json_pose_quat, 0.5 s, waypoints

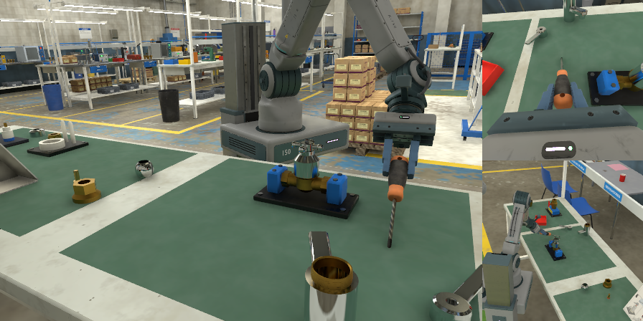R 595 -146 83, 39 -63 -67, -85 -53 0, 32. Base. Camera 964 -731 325, -80 51 -32, 54 84 -4
{"arm": {"position": [0.595, -0.146, 0.083], "rotation": [0.196, 0.798, -0.445, 0.356], "gripper": 0.032}, "base": [0.000, 0.000, 0.000]}

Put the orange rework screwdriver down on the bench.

{"arm": {"position": [0.586, -0.133, 0.025], "rotation": [0.195, 0.799, -0.447, 0.353], "gripper": 0.026}}
